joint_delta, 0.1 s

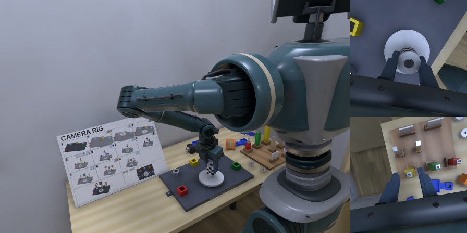R joints 86 62 -107 96 -82 88 -147, 374 -347 184, -37 0 -93, 0 100 0, 36. L joints 81 35 -127 122 52 -50 27, 297 96 88, 5 -20 -98, -97 -25 0, 36. Torso joints 477. Base. Camera -294 572 662, 81 -43 -40, -49 -87 -6

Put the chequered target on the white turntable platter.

L489497498486492507498464 B500500500
